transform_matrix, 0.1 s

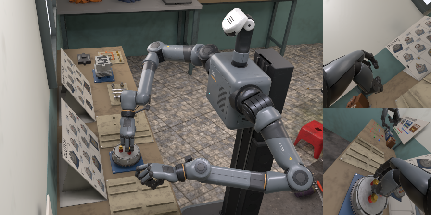R 512 -26 95, 1 5 -100, 28 96 5, 21, tips 17 28 123, 25 66 125, 6 65 125, -13 40 66. L 528 306 198, 64 -12 -75, -74 14 -66, 13, tips 17 -26 108, 26 -67 110, 6 -44 75, -13 -40 67. Base. Camera 731 1221 1154, -23 -80 -55, -97 25 4
right matrix: -0.960 0.281 0.011 0.512 0.281 0.959 0.048 -0.026 0.003 0.049 -0.999 0.095; gripper: 0.021; thumb: 0.017 0.028 0.123; index: 0.025 0.066 0.125; middle: 0.006 0.065 0.125; ring: -0.013 0.040 0.066
left matrix: -0.184 -0.742 0.645 0.528 -0.983 0.137 -0.123 0.306 0.002 -0.656 -0.754 0.198; gripper: 0.013; thumb: 0.017 -0.026 0.108; index: 0.026 -0.067 0.110; middle: 0.006 -0.044 0.075; ring: -0.013 -0.040 0.067
base: 0.000 0.000 0.000

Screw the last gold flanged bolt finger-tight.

right matrix: -0.999 -0.042 -0.010 0.513 -0.043 0.998 0.054 -0.025 0.008 0.054 -0.999 0.097; thumb: 0.017 0.029 0.123; middle: 0.006 0.066 0.125; ring: -0.013 0.041 0.066
left matrix: -0.185 -0.742 0.644 0.529 -0.983 0.137 -0.123 0.306 0.003 -0.656 -0.755 0.198; index: 0.026 -0.067 0.109; ring: -0.013 -0.040 0.066
